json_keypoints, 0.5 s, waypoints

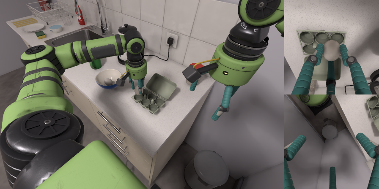R 407 75 296, 0 0 -100, 0 100 0, 102. L 430 371 128, 7 0 -100, -51 86 -3, 38. Camera 109 52 579, 49 45 -74, 68 -74 0
{"right": {"points": [407.5, 74.9, 415.9, 407.3, 14.1, 295.8, 407.4, 136.0, 296.0]}, "left": {"points": [421.6, 370.5, 247.5, 415.4, 395.6, 126.8, 444.7, 345.9, 128.8]}}

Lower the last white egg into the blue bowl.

{"right": {"points": [406.4, 75.8, 416.3, 406.4, 14.9, 296.2, 406.5, 136.8, 296.3]}, "left": {"points": [318.3, 509.8, 254.5, 347.2, 533.8, 137.3, 372.5, 485.8, 146.6]}}
